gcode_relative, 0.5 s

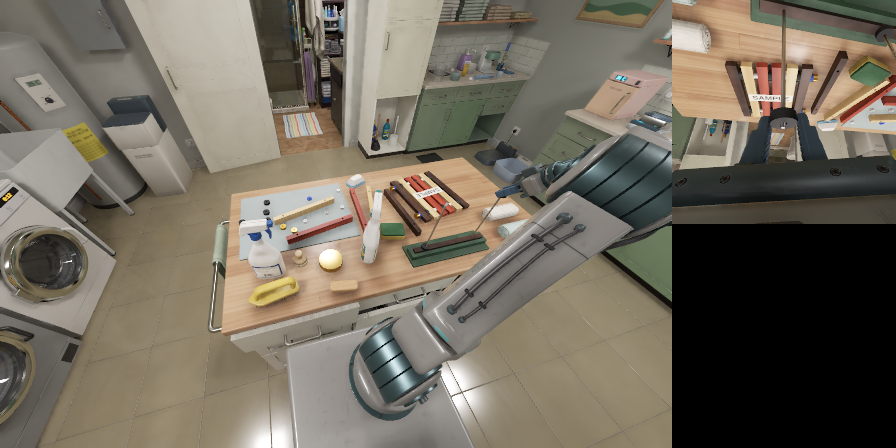R 401 -514 271, 57 11 -81, -27 96 -6, 28. Base. Head -14 48. Camera 0 130 725, 65 -16 -74, -24 -97 0

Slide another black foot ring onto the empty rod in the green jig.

G91 G1 X-0.2 Y-1.5 Z-44.4 A3.2 B0.1 C0.2 S18.5
